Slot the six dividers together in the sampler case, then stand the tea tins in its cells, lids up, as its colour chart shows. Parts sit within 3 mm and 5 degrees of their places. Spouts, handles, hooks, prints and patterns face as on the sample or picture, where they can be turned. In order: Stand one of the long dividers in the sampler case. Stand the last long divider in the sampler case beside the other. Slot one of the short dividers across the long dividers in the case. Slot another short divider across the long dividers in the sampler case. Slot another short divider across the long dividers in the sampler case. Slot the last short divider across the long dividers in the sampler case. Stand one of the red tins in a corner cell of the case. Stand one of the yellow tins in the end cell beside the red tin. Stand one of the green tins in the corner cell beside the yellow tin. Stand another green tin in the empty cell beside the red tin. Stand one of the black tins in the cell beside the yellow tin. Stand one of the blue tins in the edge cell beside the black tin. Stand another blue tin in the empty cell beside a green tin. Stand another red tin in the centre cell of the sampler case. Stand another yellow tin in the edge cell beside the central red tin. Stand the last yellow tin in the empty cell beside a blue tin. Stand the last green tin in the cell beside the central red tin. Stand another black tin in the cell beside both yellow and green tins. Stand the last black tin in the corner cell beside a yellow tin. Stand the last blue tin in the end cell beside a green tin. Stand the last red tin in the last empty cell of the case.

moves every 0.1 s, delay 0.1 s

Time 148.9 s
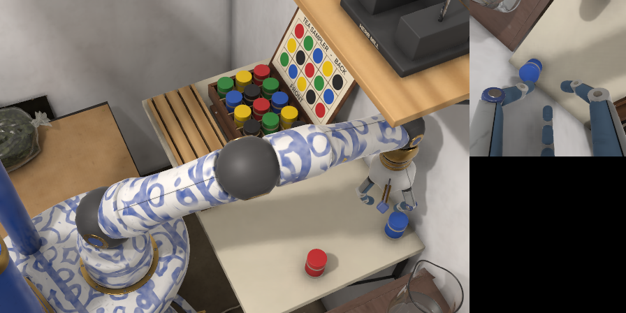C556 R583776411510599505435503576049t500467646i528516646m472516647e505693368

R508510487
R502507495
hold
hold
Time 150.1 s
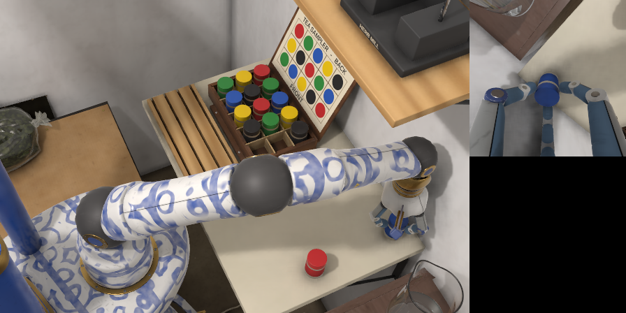C556 R589787405511599506435503576042t500471646i525514646m475514647e509700366

Ri497498500m504498500
Rt500499500i501500500m501500500
Rt500507498i490494496m510494496
R499499499t500516494i480489490m520488490
R499494499t500522490i474485485m526485484
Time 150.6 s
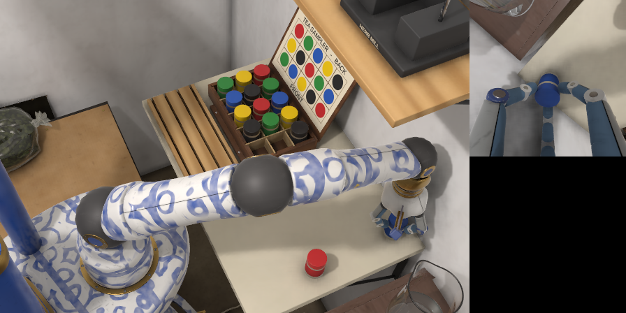C556 R589787405511599506435503576037t500473646i523513646m478513647e510700366

R498486500m525485485
R494472503t500520491
R488462509e494490508
R475465520e489484510
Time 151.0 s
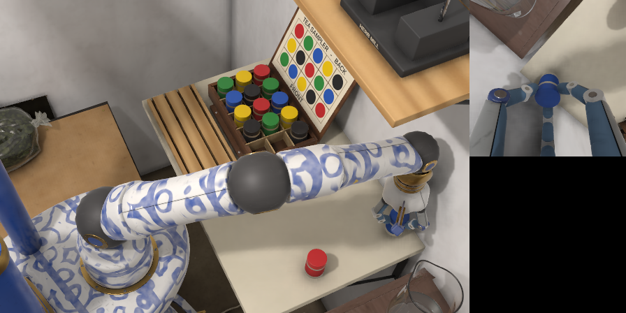C556 R589781405511599506435503576034t500475646i522513646m479512646e508697366

R464477529e486482513
R458487536e486483517
R456492538e487485518
R455494538e488487519
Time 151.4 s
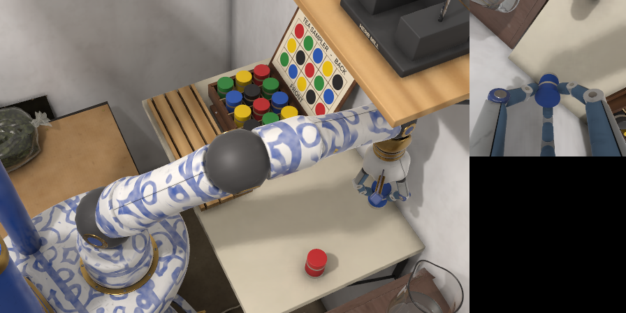C556 R576770417512599505435504576034t500475646i522513646m479512646e499687369

R455494537e489489519
R455494537e490492520
R456494538e492493520
R456494538e493495520
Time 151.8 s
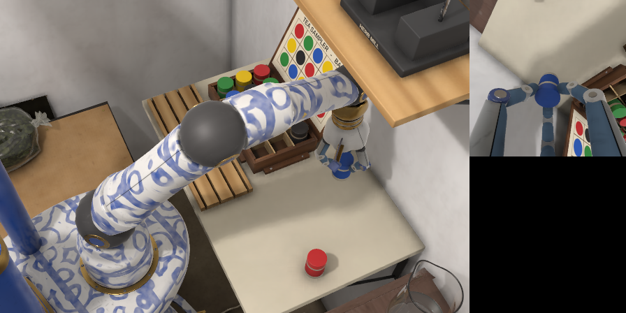C556 R557768432512599505435504576034t500475646i522513646m479512646e490679375

R456493538e495496521
R455494537e496499521
R457498536e499501521
R464509530e506505520
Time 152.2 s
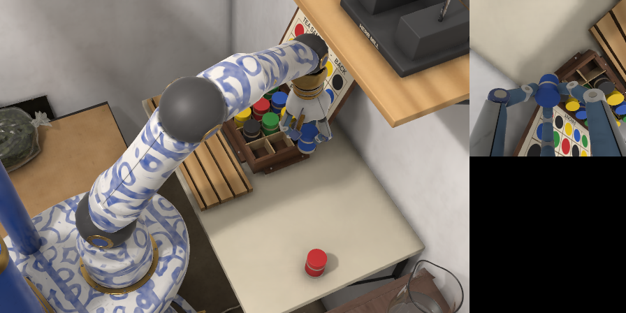C556 R539766448512599505435504576034t500475646i522513646m479512646e482674382

R473520522e514509518
R485522511
R494518503
R498510499
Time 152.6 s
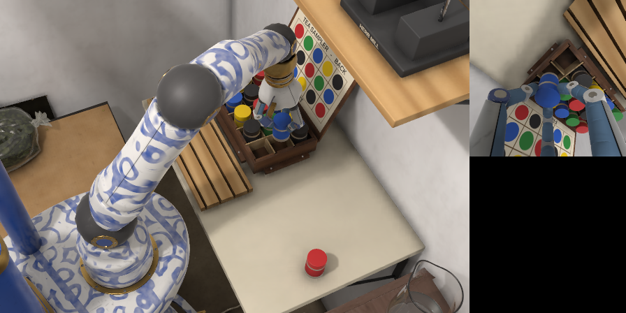C556 R527772458511599505435504576034t500475646i522513646m479512646e482675388

hold
hold
hold
hold
R500505499499500501500
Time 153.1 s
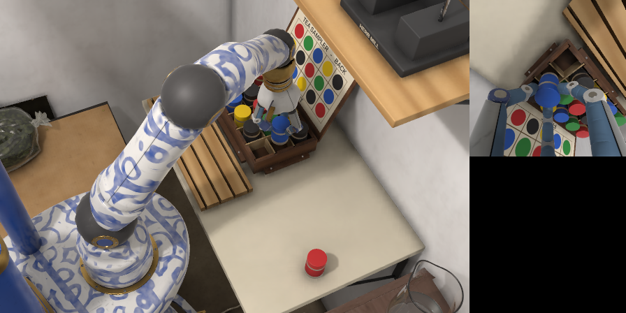C556 R527774459511599506435503576034t500475646i522513646m479512646e483675388

R500511499498500501500
R500519500498500501500
R499523500
R500520499m524486487
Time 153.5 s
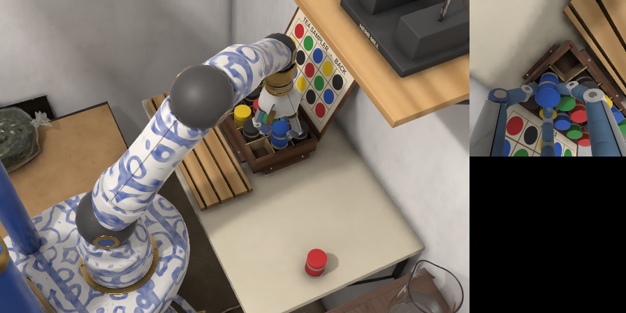C556 R527780459510599503435504576034t500475646i522513646m479512646e486677390

R499514499t500515493i480489490m518489490
R499507499t500505498i493496497m507496497
R499504499t500499500i501500500m499500500
R499502499t500499500i501501500m499501500
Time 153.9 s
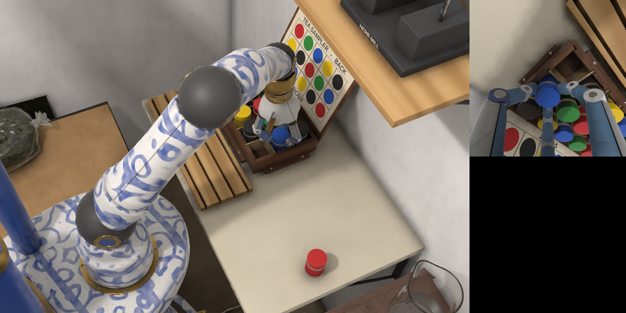C556 R527785459510599503435504576036t500474646i522513646m478513646e489679392

Rt500499500i501501500m499501500
Rt500498500i502501500m499501500
Rt500496500i503502500m497502500
hold
Ri502501500m497502500
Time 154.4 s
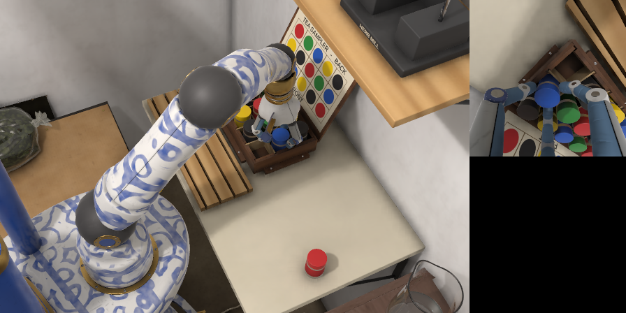C556 R527786459510599503435504576043t500470646i526515646m475515646e489680392

R499499499i502501500m498501500
R499491499t500499500m498501500
R500483497
R502478486
R504477472
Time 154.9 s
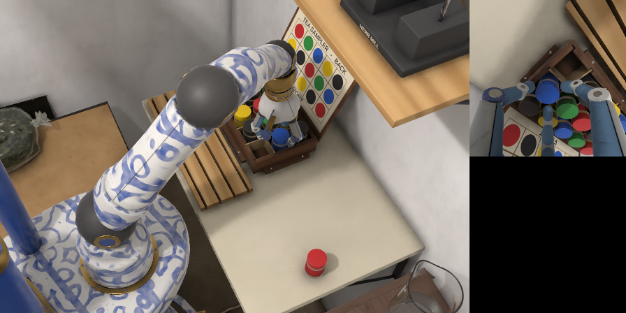C556 R527782459510599503435504576048t500468646i528516646m472516646e488678391

R506485457
R509494447
R510499442501500500500
R510500442
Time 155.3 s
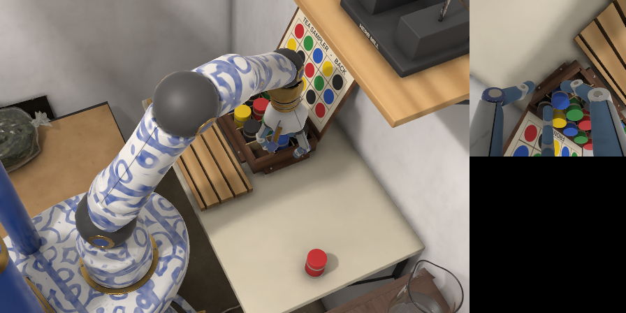C556 R531776443510599503435504576049t500468646i528516646m472516646e480673382

R509500442e495499478
R509500442e496500479
R509500441e497501480
R509500441500500499500e499501481
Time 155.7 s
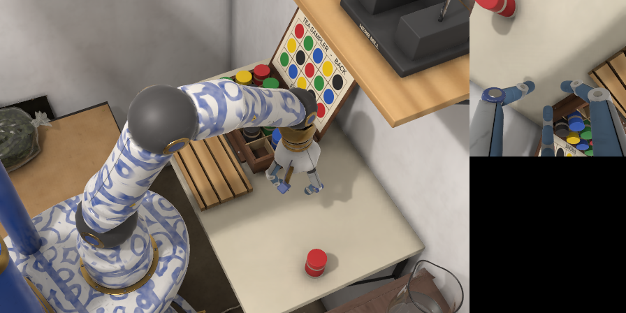C556 R536776419510599505435503576049t500468646i528516646m472516646e473670372

R509500441
R509501442
R508503446500500500500
R507505453
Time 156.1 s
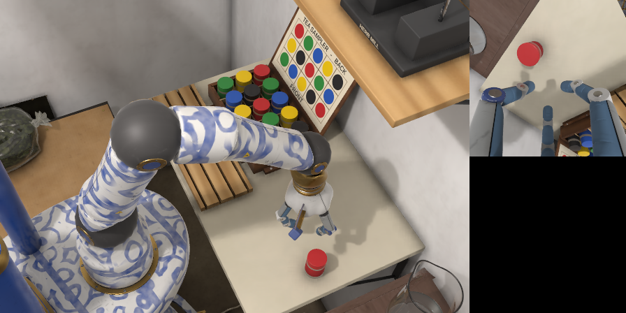C556 R541777395511599505435504576049t500468646i528516646m472516646e468669364

R504508467
R501510483
R499507494
hold
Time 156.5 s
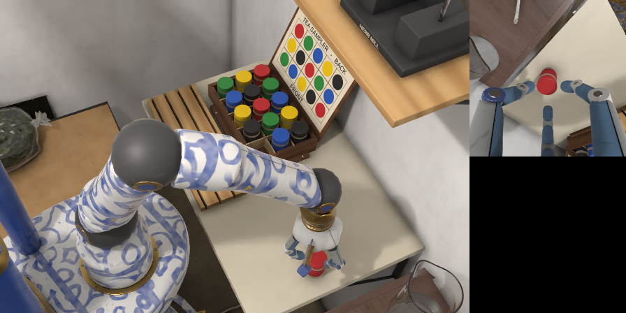C556 R544780381511599505435503576049t500468646i528516646m472516646e470671358

R498500499
hold
R499502499
R500511500
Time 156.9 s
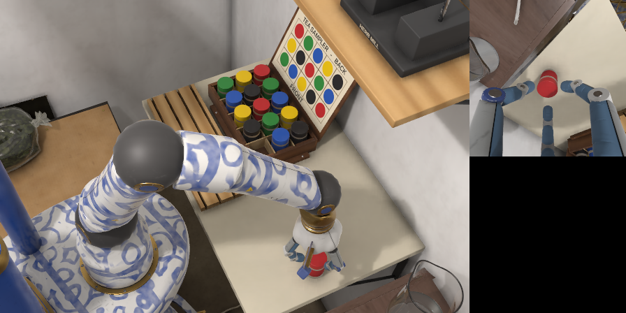C556 R544781381511599505435504576049t500468646i528516646m472516646e470671358

R500519502t500502500i499499500m502499500
R500518502501500499500t500504500i497498500m503498500
R500511500m503498500
Rt500504500i497498500m503498500
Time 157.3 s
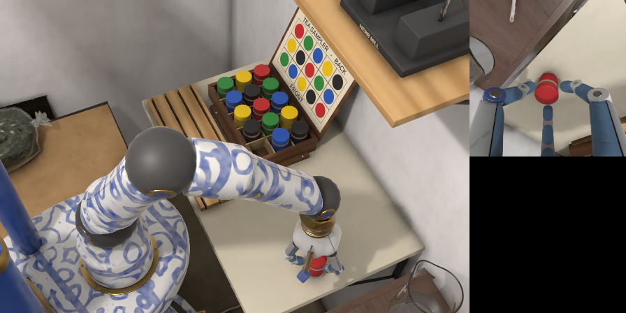C556 R544787382511599505435504576046t500470646i527515646m473516646e474673356

Rt500504500i497498500m503498500
Ri497498500m503498500
Rt500499500i497498500m504498500
Rt500504499i495497498m505497498
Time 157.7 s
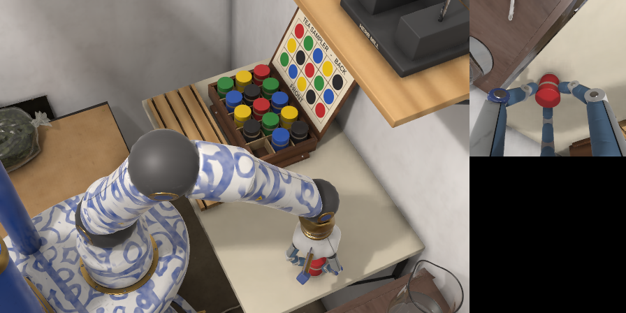C556 R545788382512599505435504576038t500474646i524514646m476514647e475674356

R499499499t500512495i485492493m515491493
R499494499t500521491i476487487m523486487
R498485500t500521491i475486486m525486486
R496472504
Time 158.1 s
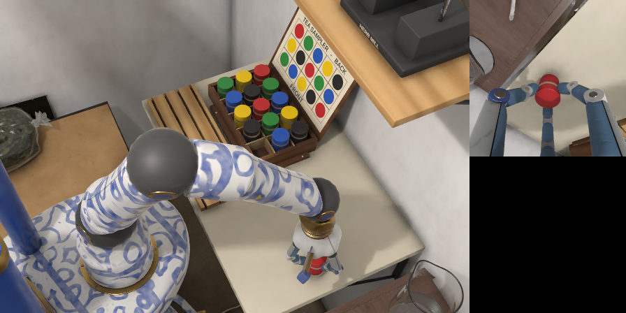C556 R545786382512599505435504576034t500475646i522513646m478513646e474673356

R493463512t500519491
R488469528
R482481543
R479491551500500501500
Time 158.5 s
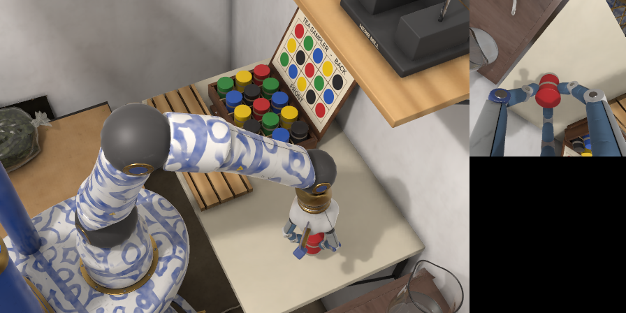C556 R541774390512599505435504576034t500476646i522513646m479513646e466668363

R477496552
R477498553
R477499554
R478499553
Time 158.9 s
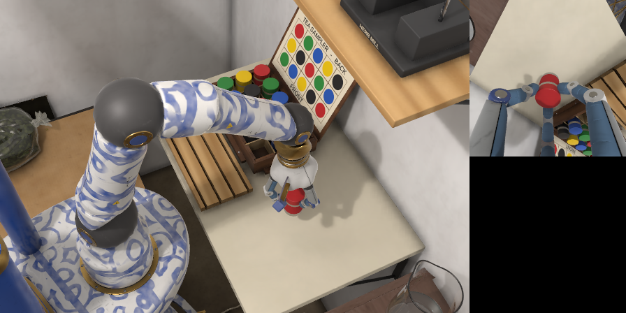C556 R532772413512599505435504576034t500476646i522513646m479513646e462666373

R479499552
R479498553e527509509
R478499553501500500500e530510511
R480500550
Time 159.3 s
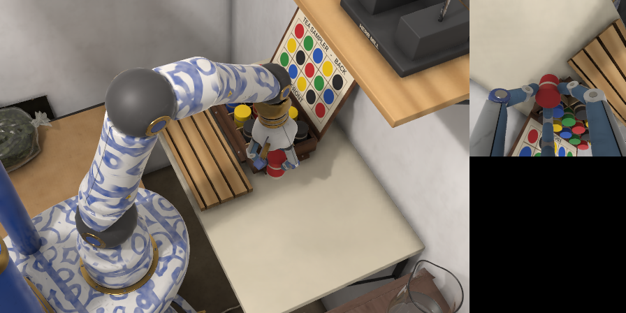C556 R523772436512599505435504576034t500476645i522513646m479513646e466667378

R482502544
R487505530
R492507516
R496505505
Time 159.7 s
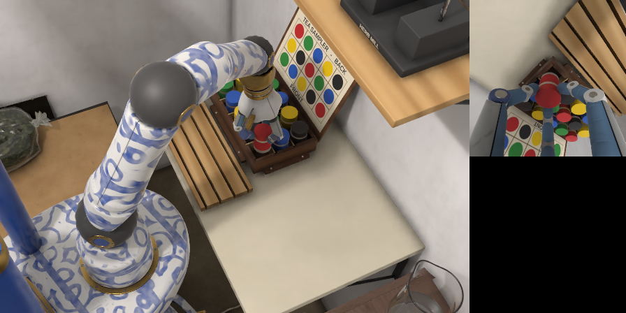C556 R516773452512599505435504576034t500476645i522513646m479513646e473670384

hold
R499500498501500500500
hold
R499500499
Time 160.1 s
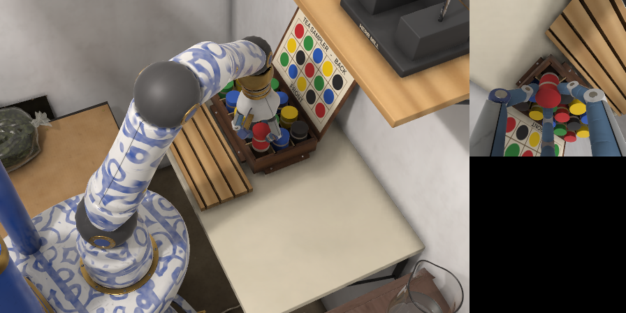C556 R516774453511599506435503576034t500476645i522513646m479513646e474670385

R499504499500500501500
R499510498
R500519498500500501500
R499524499
